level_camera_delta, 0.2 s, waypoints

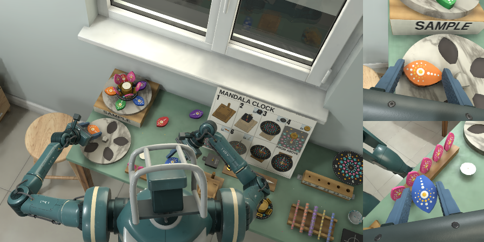R 72 1656 755, -64 67 -38, -51 0 86, 43. L -276 1724 928, 48 65 59, 78 0 -63, 65. Base. Camera 1759, 6 87 50, 100 -7 0

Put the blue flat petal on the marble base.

R500500500500500500489 L500502500500500500489 B500500500
